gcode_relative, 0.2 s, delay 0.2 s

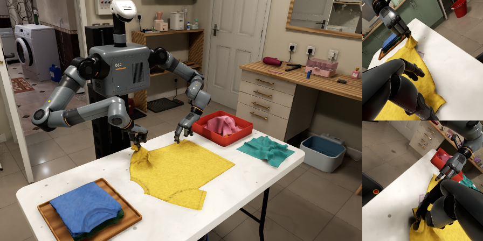R 388 -149 71, -1 1 -100, 0 100 1, 0, tips 9 51 118, 23 43 118, 6 46 64, -14 43 56. L 429 121 40, 0 0 -100, 0 100 0, 89, tips 17 5 124, 28 -99 125, 6 -102 125, -13 -40 66. Base. Camera 1312 -777 735, -64 63 -43, 69 72 4

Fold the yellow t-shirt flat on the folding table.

T2 G91 G1 X-3.7 Y-1.5 Z-0.6 A0.0 B0.0 C0.0 S69.6
T2 M100 (thumb) 0.1 -3.6 0.0
T2 M100 (index) -0.3 3.9 -0.1
T2 M100 (middle) 0.0 3.3 0.0
